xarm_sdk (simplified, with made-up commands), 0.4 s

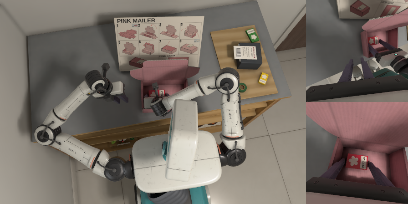R 399 19 23, 50 -5 -87, -9 -100 0, 97. L 362 190 141, -2 -30 -95, -9 -95 31, 30. Base. Camera -81 110 1373, 32 -5 -95, -14 -99 0
right.set_servo_cartesian([399.5, 19.4, 23.3, 179.9, -29.9, -5.1])
right.set_gripper_position(646)
left.set_servo_cartesian([361.9, 190.0, 141.3, 162.2, -0.2, -5.2])
left.set_gripper_position(198)
base.move(0.0, 0.0, 0.0)

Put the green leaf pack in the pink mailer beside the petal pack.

right.set_servo_cartesian([399.2, 19.1, 62.0, 179.9, -29.8, -5.3])
left.set_servo_cartesian([361.9, 190.0, 141.2, 162.2, -0.2, -5.1])
base.move(0.0, 0.1, 0.0)
